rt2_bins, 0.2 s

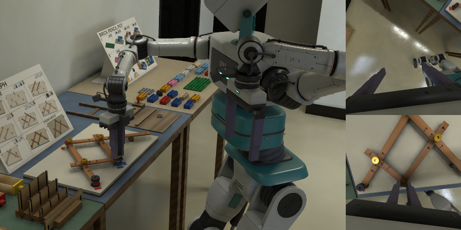R 474 -130 61, -1 0 -100, -84 -54 1, 22. L 281 403 321, 0 0 -100, 0 -100 0, 128. Base. Camera 924 1537 942, -34 -86 -39, -94 35 4

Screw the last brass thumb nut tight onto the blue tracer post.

0 128 128 128 128 128 45 255 128 128 128 128 128 128 0 128 128 128
